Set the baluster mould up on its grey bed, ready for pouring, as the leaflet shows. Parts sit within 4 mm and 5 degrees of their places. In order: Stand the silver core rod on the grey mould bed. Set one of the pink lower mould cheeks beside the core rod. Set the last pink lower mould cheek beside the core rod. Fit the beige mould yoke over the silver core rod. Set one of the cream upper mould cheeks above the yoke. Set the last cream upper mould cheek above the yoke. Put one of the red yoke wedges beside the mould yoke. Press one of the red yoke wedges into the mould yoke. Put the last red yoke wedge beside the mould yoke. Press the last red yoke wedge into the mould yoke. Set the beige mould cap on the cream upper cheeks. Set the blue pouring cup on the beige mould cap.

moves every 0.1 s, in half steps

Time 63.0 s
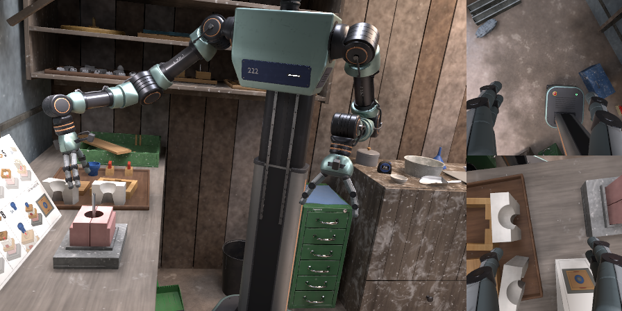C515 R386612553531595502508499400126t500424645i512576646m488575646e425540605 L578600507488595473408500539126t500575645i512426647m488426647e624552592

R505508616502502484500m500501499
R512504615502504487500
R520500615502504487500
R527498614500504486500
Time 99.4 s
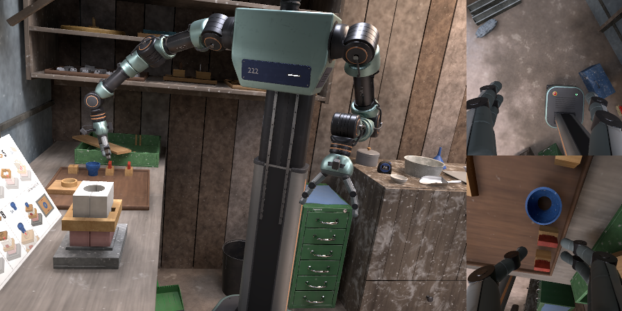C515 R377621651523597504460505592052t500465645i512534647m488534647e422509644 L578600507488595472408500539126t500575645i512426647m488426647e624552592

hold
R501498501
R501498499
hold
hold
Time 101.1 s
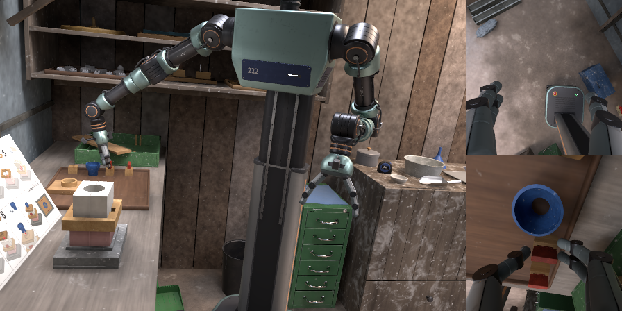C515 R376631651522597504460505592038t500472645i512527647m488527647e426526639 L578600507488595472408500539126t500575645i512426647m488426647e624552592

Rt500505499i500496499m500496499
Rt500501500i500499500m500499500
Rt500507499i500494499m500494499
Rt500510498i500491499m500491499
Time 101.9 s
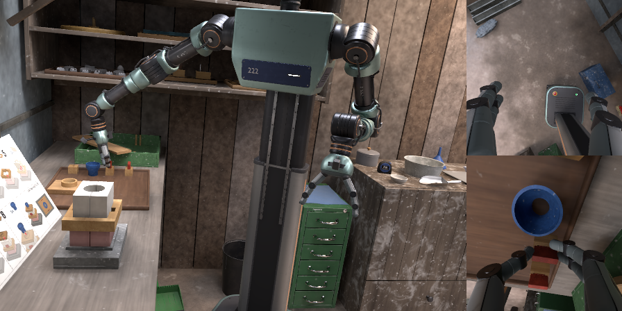C515 R376630651522597504460505592028t500476645i512515644m488527647e426526639 L578600507488595472408500539126t500575645i512426647m488426647e624552592

hold
Rt500510497i500499500
R501494501t500509498i500500501m500487497
R501472501i500501501m500488497
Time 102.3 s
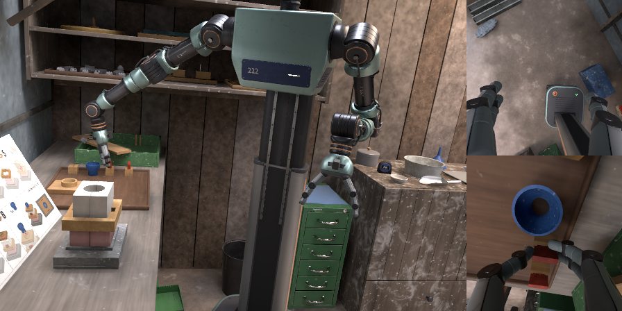C515 R376630651522597504460506592027t500476645i512514644m488527647e426525639 L578600507488595472408500539126t500575645i512426647m488426647e624552592

R500448500t500508498
R500434494500502500500t500507498i500502501m500489498
R496436484500508500500t500506499m500490498
R483442464500516500500t500505499i500503501
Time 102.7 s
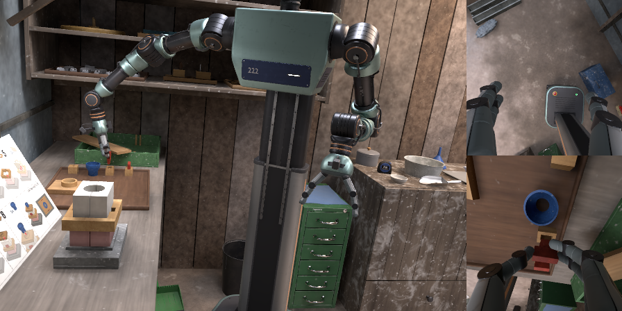C515 R375618649522597504464505593029t500476645i512516645m488527647e421509644 L578600507488595472408500539126t500575645i512426647m488426647e624552592

R465448437500524500500t500504499m500491498
R452452419500528500500t500504499i500503500
R448456412499530499500t500503499m500492498
R452464422499528499500i500502500
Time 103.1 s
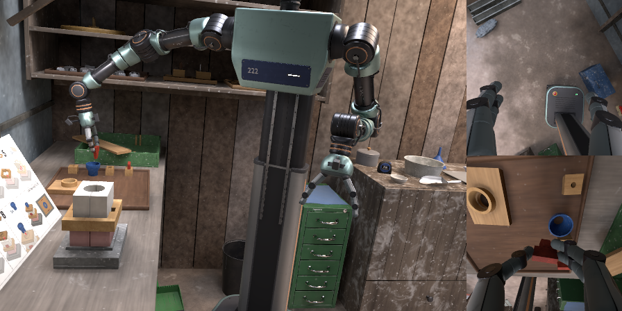C515 R365609633523597499482505598031t500475646i512519645m488527647e417505639 L578600507489595473408500539126t500575645i512426647m488426647e624552592

R462470436500522500500t500504499m500491498
R479478460500514500500t500507498i500498500m500489498
R492488483t500509497i500497499m500488497
hold
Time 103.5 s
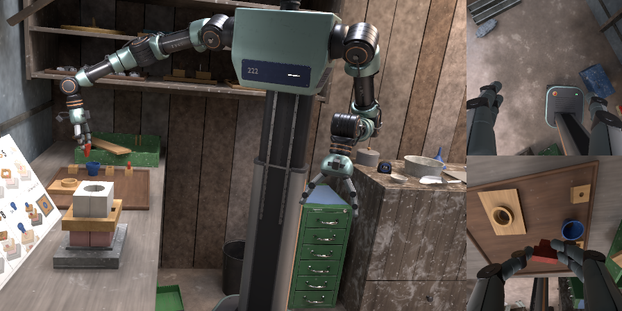C515 R361606626523597497491505599029t500475645i512517645m488526647e416510635 L578600507488595473408500539126t500575645i512426647m488426647e624552592

Rm500488497
Rt500508498i500499500m500489497
R503498500 B500501504
B502504516
Rt500507498 B504509532
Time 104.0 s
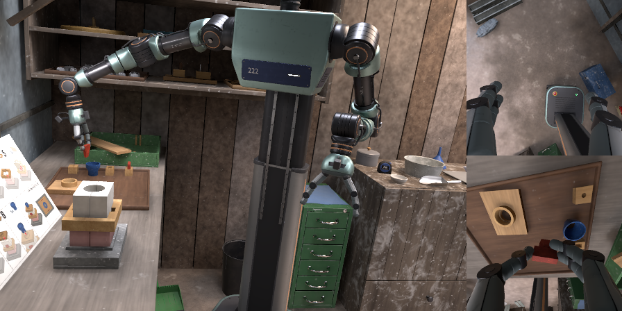C515 R360606623523597497489506599029t500476645i512516645m488527647e416510633 L580600508489595472407500538126t500575645i512426647m488426647e624552593

B506514547
Ri500501500m500490497 B507518559
Rt500506499m500490498 B507521568
B507523573
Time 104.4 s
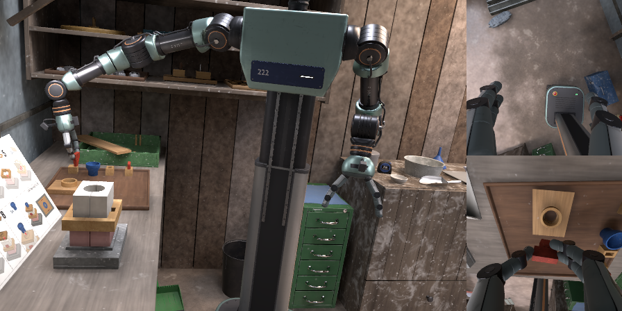C515 R363606588523597501473506596029t500476645i512516645m488527647e417509607 L598600509493595471403500523126t500575645i512426647m488426647e630552600

Rm500489497 B508523575
B508522575
Rm500490497 B507519567
Ri500501501m500491498 B506517557
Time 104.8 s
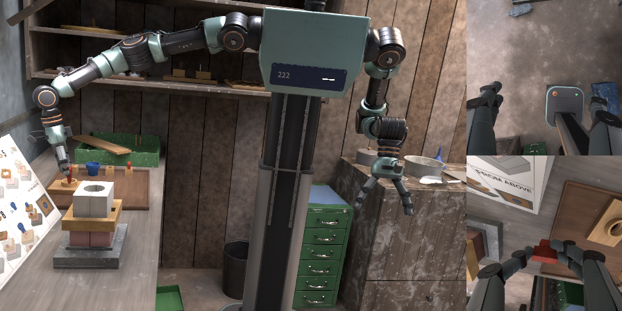C515 R376606544522597506454505589030t500475646i512517645m488526647e424510574 L622601515499595470400500502126t500575645i512426647m488426647e633552611

Rt500506498 B505513546
B503509530
Rt500505498 B501504515
Rt500505499m500492498
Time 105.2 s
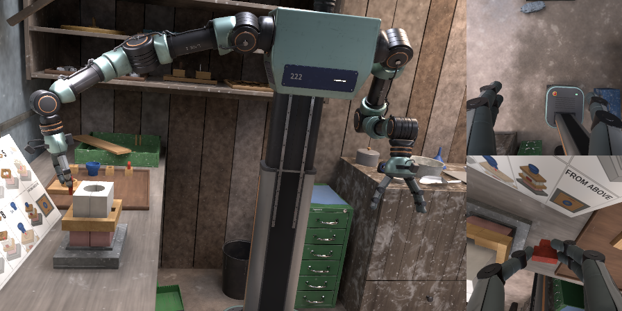C515 R385606525522597508446505584030t500475645i512518646m488526647e430510559 L633601519502595470400500492126t500575645i512426647m488426647e634552616

Rm500491498
Rt500507499m500490498
Rt500507498
Rt500506498m500491498
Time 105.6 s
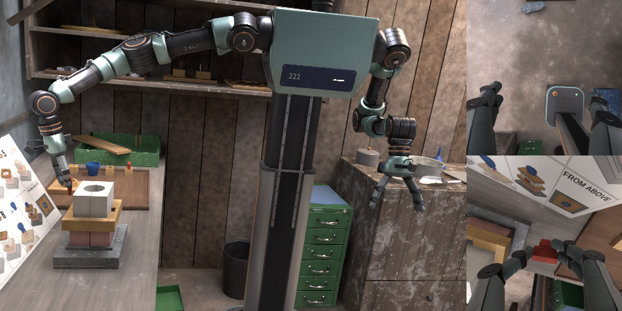C515 R384606526522597507446506584030t500475646i512518646m488527647e430510559 L632600520502595470400500492126t500575645i512426647m488426647e634552616

Rt500505499i500501500m500492498
Rt500504499
hold
hold
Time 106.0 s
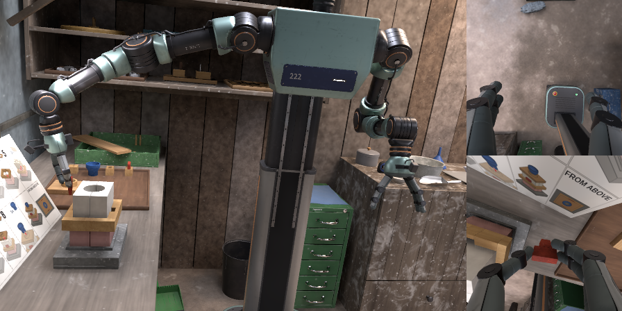C515 R385606525522597508446506584031t500475646i512519646m488527647e430510559 L632600520502595470400500493126t500575645i512426647m488426647e634552616

R511480468
R521462434500502500500m500491498
R526446410500506500500
R529442408500510500500t500505499
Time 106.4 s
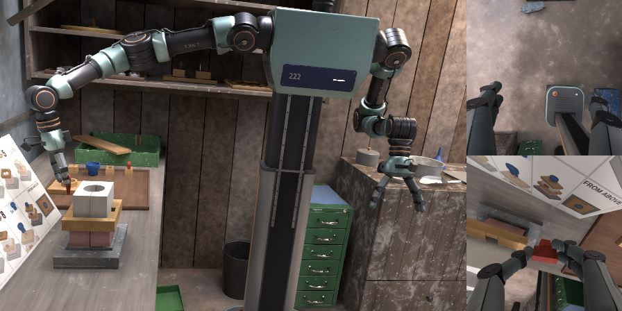C515 R388600515522597507447506585031t500475646i512519646m488526647e429508556 L632600520502595470400500492126t500575645i512426647m488426647e634552616

R529444405500514500500
R533452406500516500500
R538480421500518497500
R540506443499518499500
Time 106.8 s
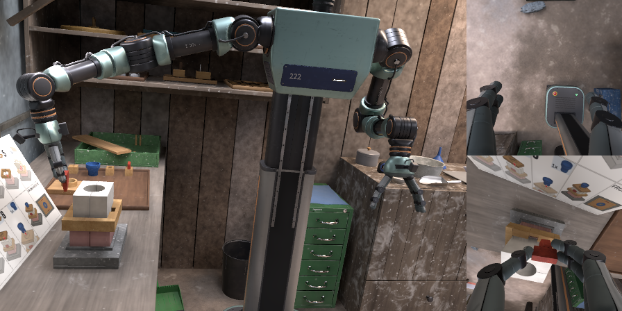C515 R394592496523597505457505590031t500475646i512519646m488526647e431512550 L632600520502595470400500493126t500575645i512426647m488426647e634552616

R541534470499516499500
R531544493500510500500
R521534502500506500500
R508510503
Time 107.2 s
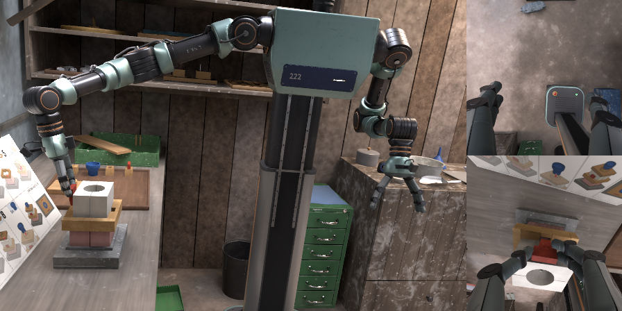C515 R400599492524597503464506593031t500475646i512519646m488526647e434518549 L632600520502595470400500492126t500575645i512426647m488426647e634552616

hold
hold
hold
R503500503
R506500503
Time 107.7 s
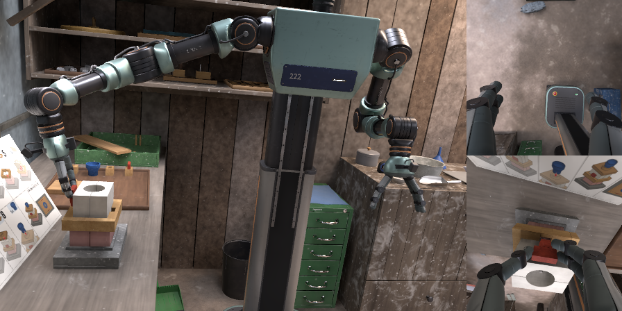C515 R400600492524597503465506593031t500475646i512519646m488526647e434518549 L632600520502595470400500492126t500575645i512426647m488426647e634552616

R507502504
R506502503
R506504503
R504506502
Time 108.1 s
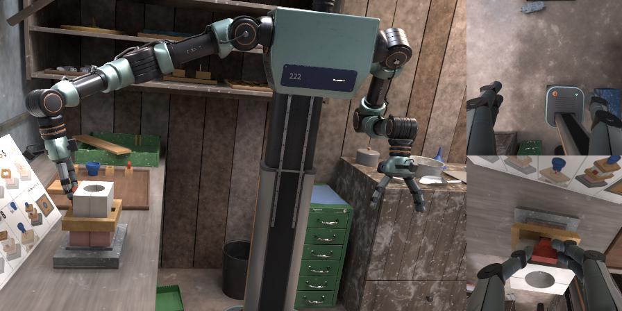C515 R401601492524597503465506593031t500475646i512519646m488526647e434518550 L632600520502595470400500493126t500575645i512426647m488426647e634552616

R501508501
R501508501
R503506500499500501500
R504506502
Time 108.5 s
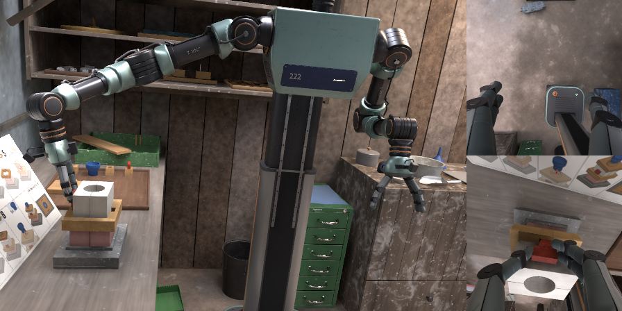C515 R401603492523597503465506593031t500475646i512519646m488526647e434520549 L632600520502595470400500493126t500575645i512426647m488426647e634552616

R503508503
R501508501
R501508501
R503506500
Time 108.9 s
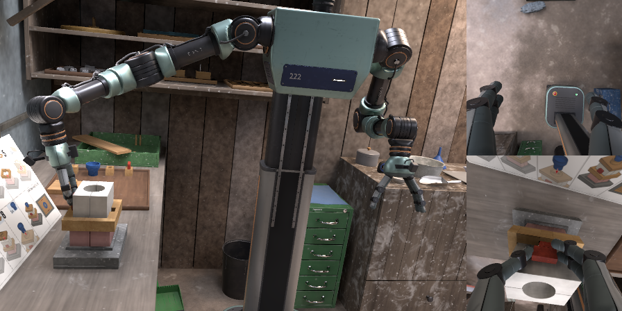C515 R401605492523597503465506593031t500475646i512519646m488526647e435521549 L632600520502595470400500493126t500575645i512426647m488426647e634552616

R501506501m500493498
R501506501
hold
hold
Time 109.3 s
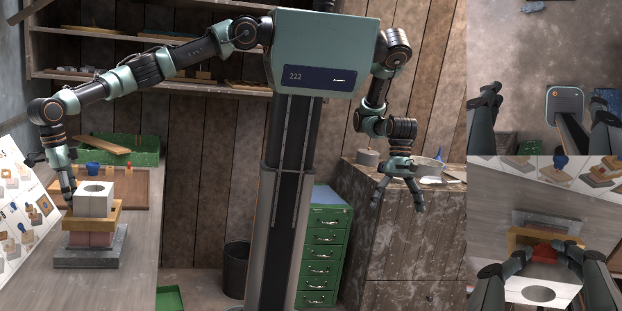C515 R401606492523597503464506593031t500475646i512519646m488526647e436522548 L633600520502595470400500493126t500575645i512426647m488426647e634552616

Rt500506498i500499500m500491498
hold
Rt500505499m500493499
Rt500502500m500498500
Rt500499500i500502500m500501500
R501498501t500498500i500503500m500502500
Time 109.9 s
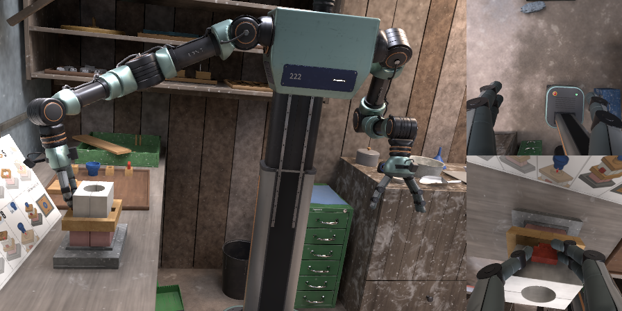C515 R401606492523597503465506593032t500473646i512519646m488527647e436523548 L632600520502595470400500492126t500575645i512426647m488426647e634552616

R501496501t500496500i500505500m500503500
R501494501t500496500i500505500m500504500
R501490501t500494500i500510501m500506500
R500472500i500509501m500503500
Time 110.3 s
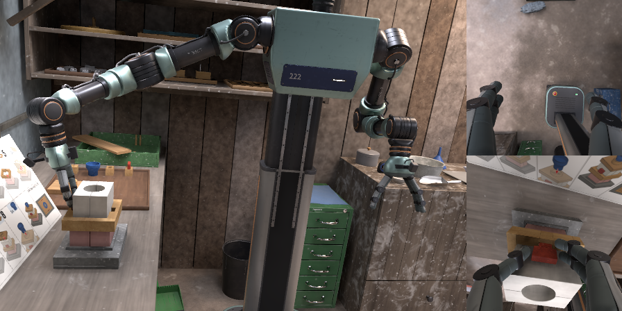C515 R401605492523597503465506593043t500468646i512526646m488532647e436522548 L632600520502595470400500493126t500575645i512426647m488426647e634552616

R499456499t500497500
R502458493501508507500i500504500
R505474485500516514500
R509490478499522520500
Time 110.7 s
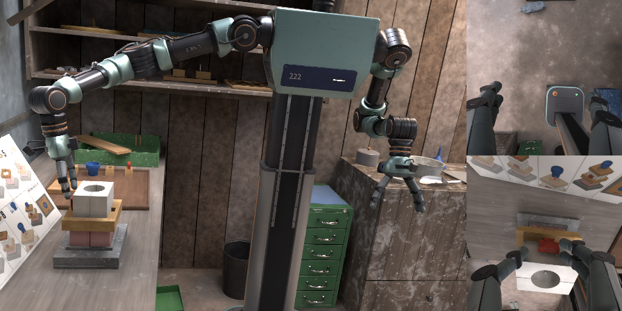C515 R401599490517599501471504596048t500467646i512531646m488532647e432515552 L632600520502595470400500493126t500575645i512426647m488426647e634552616

R509500472501524521500
R508504473502522520500
R506504478501516516500
R503502489501510510500
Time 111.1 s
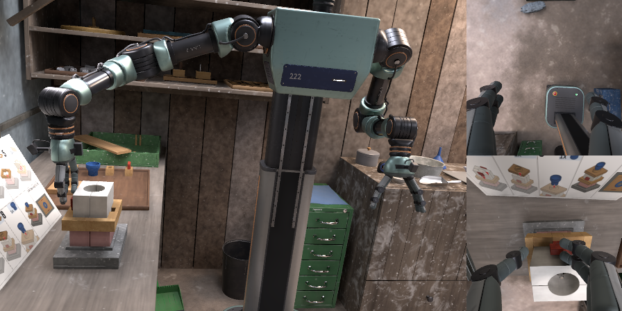C515 R402600485504600501484500599048t500467646i512532646m488532647e432516552 L632600520502595470400500492126t500575645i512426647m488426647e634552616

hold
hold
hold
hold
hold
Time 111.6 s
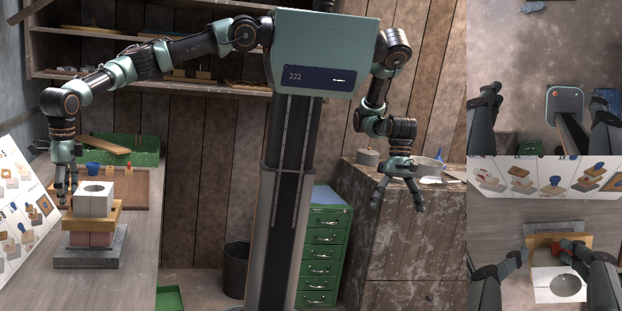C515 R402600485504600501485500599048t500467646i512532646m488532647e433516552 L632600520502595470400500492126t500575645i512426647m488426647e634552616

R503502503
R503506503
R503508503499500499500
R501508501
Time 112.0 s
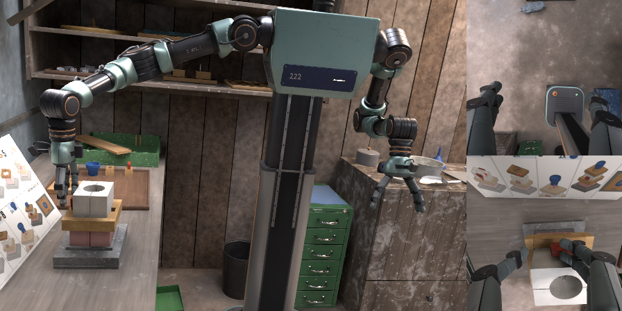C515 R402601485504600501485500599048t500467646i512532646m488532647e433517552 L632600520502595470400500493126t500575645i512426647m488426647e634552616

R503512503
R504516502
R504518499
R504522499
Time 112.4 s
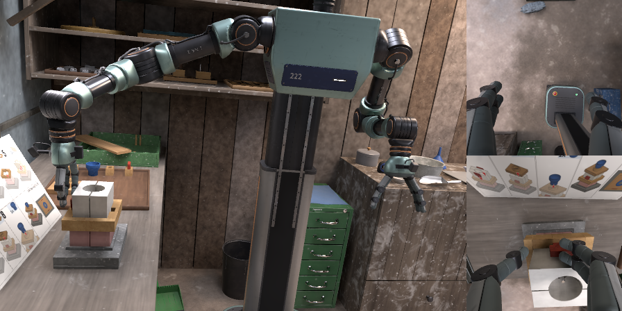C515 R402602485504600501485499599047t500467646i512532646m488531645e434519551 L633600520502595470400500493126t500575645i512426647m488426647e634552616

R503524500497500500500
R503524500
R503524500m500504502
R503524500m500505503
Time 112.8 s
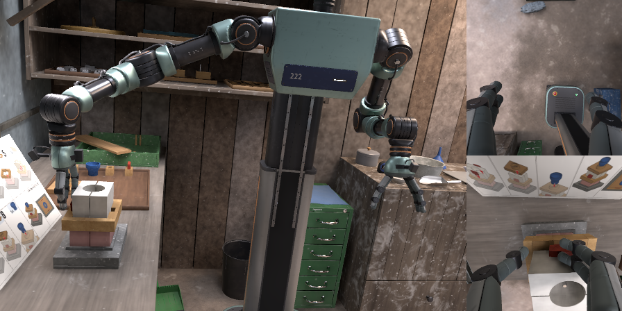C515 R402604485504600501485499599047t500467646i512532646m488529645e435521550 L633600520502595470400500492126t500575645i512426647m488426647e634552616

R501526501m500506503
R501530499m500506504
R501532499
R501536499
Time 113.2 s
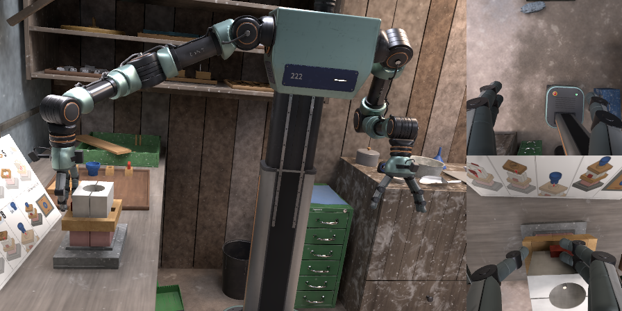C515 R402604485504600502484499599048t500467646i512532646m488531645e436523549 L633600520502595470400500493126t500575645i512426647m488426647e634552616

R501540499
R501544499m500505505
R501548499
R493506496500500500500m500506506
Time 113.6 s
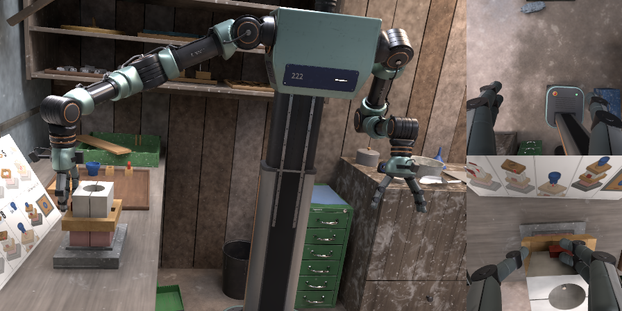C515 R402605485503600503484497599047t500467646i512532646m488531644e437524548 L634601520502595470400500493126t500575645i512426647m488426647e634552616

Rm500507507
hold
R500512500
Rm500502502
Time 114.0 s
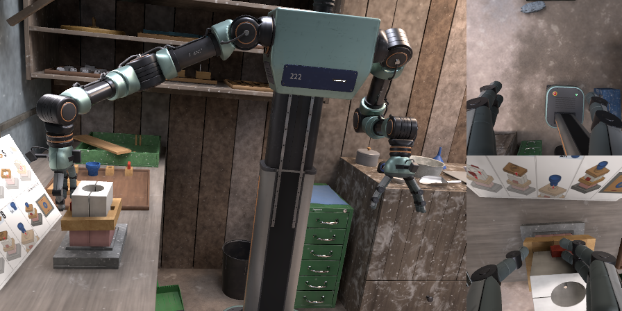C515 R401604484504600505484496599050t500467646i512532646m488535649e436523548 L633600520502595470400500492126t500575645i512426647m488426647e634552616

Rm500501501
R499514501496500498500m500501500
R499494501m500501500
R497456500499500499500m500501500
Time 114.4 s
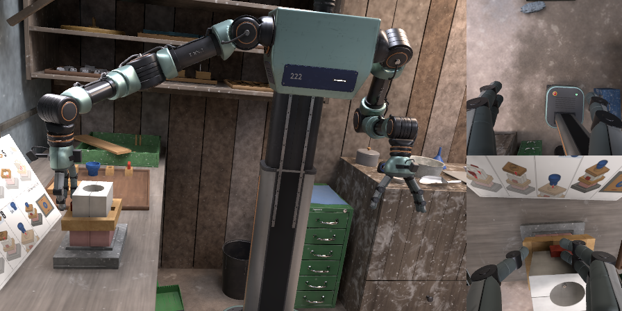C515 R401603485504600504485497599049t500467646i512532646m488535649e436522549 L633600520502595470400500493126t500575645i512426647m488426647e634552616

R491426503500496500500t500498500i500502500m500501499
R486420508500490500500m500500498
R470444523499484496500i500502500m500499498
R439472540497478494500
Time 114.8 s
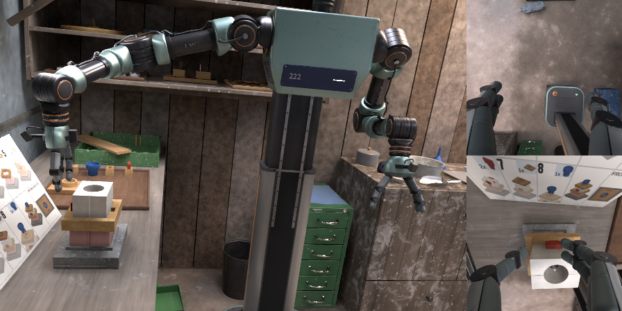C515 R397590486505600505478497598052t500465646i512533646m488535647e430509551 L632600520502595470400500493126t500575645i512426647m488426647e634552616

R422502557497474491500
R421526571499472493500
R436544581499470493500
R452554592499470493500
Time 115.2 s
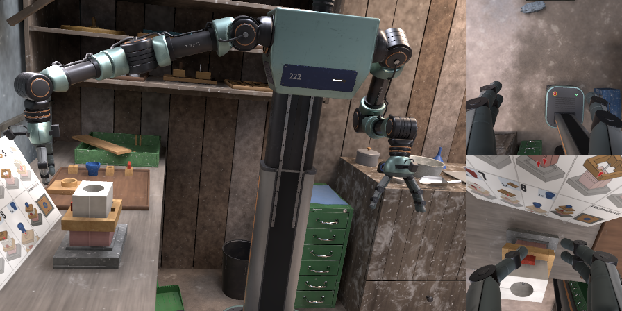C515 R382594500510599504460500592052t500465646i512534646m488534647e431512550 L632600520502595470400500493126t500575645i512426647m488426647e634552616

R474556593500470492500
R493560597502468493500
R511560597502468493500
R524558596503470494500
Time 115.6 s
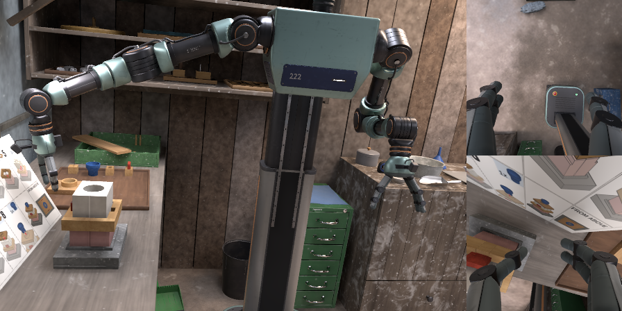C515 R379607519514599507441503581052t500465646i512534646m488534647e433517553 L632600520502595470400500493126t500575645i512426647m488426647e634552616

R534554589502472493500
R544552588502472493500
R547546579502472493500
R542538571503476494500
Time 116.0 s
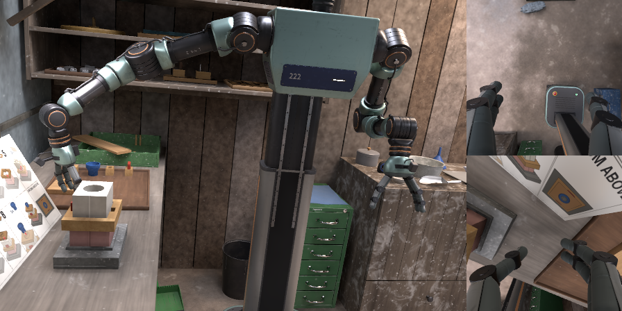C515 R386618537517598512426505567052t500465646i512534646m488534647e432515564 L632600520502595470400500493126t500575645i512426647m488426647e634552616

R529524549502484496500
R515510525
hold
hold
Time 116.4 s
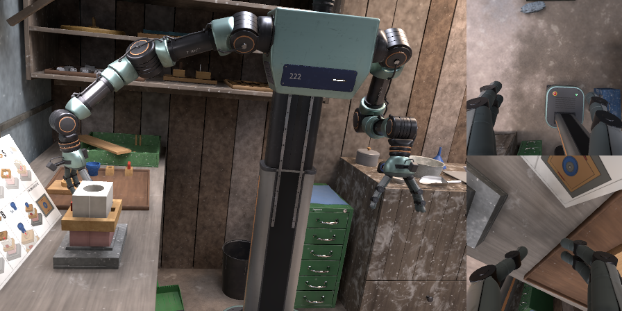C515 R390622543518597514422506562052t500465646i512534646m488534647e431514567 L632600520502595470400500492126t500575645i512426647m488426647e634552616

hold
hold
B499500497
B495500487
B489500472
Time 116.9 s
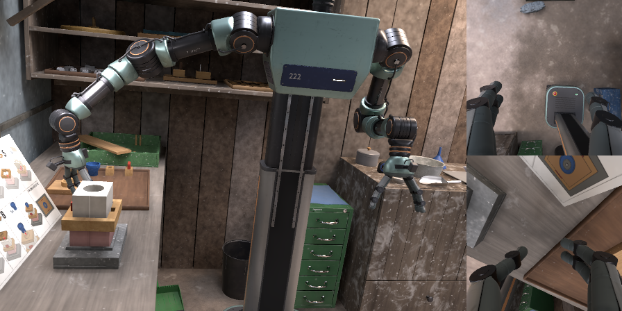C515 R389621546518597514423506563052t500465646i512534646m488534647e431514570 L632600519502595470400500494126t500575645i512426647m488426647e634552616

B483500456
L501498507 B477500442
B473501432
B471501427
